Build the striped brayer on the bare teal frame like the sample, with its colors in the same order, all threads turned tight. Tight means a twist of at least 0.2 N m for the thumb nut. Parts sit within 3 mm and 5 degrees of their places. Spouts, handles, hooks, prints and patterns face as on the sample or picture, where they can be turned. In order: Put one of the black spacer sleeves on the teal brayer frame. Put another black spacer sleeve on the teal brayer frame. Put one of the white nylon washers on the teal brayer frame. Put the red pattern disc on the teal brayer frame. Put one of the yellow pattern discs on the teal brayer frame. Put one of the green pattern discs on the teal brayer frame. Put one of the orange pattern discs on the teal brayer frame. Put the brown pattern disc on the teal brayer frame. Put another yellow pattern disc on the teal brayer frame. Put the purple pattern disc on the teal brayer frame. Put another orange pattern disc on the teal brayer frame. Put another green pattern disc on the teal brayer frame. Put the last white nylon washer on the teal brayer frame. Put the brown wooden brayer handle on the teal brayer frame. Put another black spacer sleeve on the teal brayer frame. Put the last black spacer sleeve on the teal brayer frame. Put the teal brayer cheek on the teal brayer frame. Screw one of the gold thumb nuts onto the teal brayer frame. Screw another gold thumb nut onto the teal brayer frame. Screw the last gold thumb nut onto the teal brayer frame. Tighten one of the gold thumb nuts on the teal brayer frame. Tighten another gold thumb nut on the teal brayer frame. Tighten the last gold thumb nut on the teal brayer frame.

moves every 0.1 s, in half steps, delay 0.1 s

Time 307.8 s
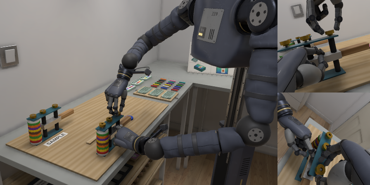C521 R483613476500600501456500410028t514525624i524568625m506568625r490541560l478539554e511555575 L489639460476573565577554467000t533422594i529390621m506460564r490463559l478462554e589590402

R496502499499418498500r500499505l500500502e432420481
R492502503499422498500r500499505
R494502500499422498500l500500502 Li493527505
R497502499501418497500
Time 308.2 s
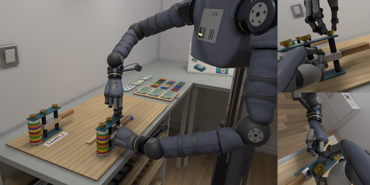C521 R482613476499600500507500400028t514525624i524568625m507569625r490540565l478539557e499540572 L489639460476573565577554467000t533422594i529390621m506460564r490463559l478462554e589591402

R499500498500406500500l501500502e464504440
R497500499500396500500
R497500499500392500500
R497502497502392499500l500500501e463502407
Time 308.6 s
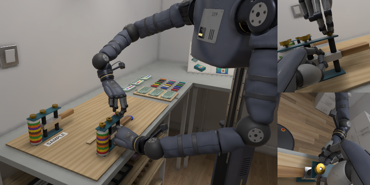C521 R483613476499600500574500433028t514525624i524568625m507569625r490540566l479539559e492541561 L489639460476573565577554467000t533422594i529390621m506460564r490463559l478462554e589591402

R497502499502392499500 Li493527504
R497502499502392499500
R498502501502392499500e474482409
R496502499503394501500
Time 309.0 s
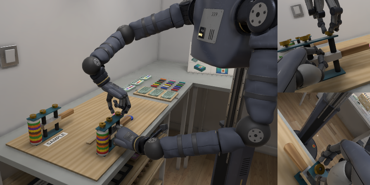C521 R483613476500600499600500505028t514525624i524568625m507569625r490540566l478539560e485541542 L489639460476573565577554467000t533422594i529390621m506460564r490463559l478462554e589591402

R496500499501394502500e485476427 Li493527505
R498502501501392502500
R496502501503392501500
R497502499502414499500
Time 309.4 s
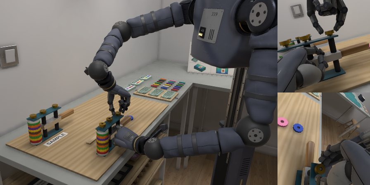C521 R483613476500600499567501574028t514525624i524568625m507569625r490540566l478539560e482536527 L489639460476573565577554467000t533422594i529390621m506460564r490463559l478462554e589591402

R497500499500454500500
hold
hold
hold
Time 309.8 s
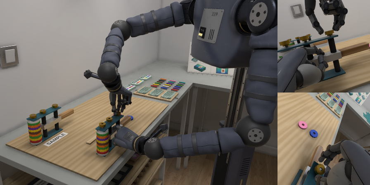C521 R483613476500600500542500591028t514525624i524568625m507569625r490540566l478539560e481535523 L489639460476573565577554467000t533422594i529390621m506460564r490463559l478462554e589591402

R497506497t501503500i500496500m500495500
R497510497 Li494528506
R497510499502502499500i500496500m500495500
R498504501500506500500t500503500i500496500m499500500e499498498
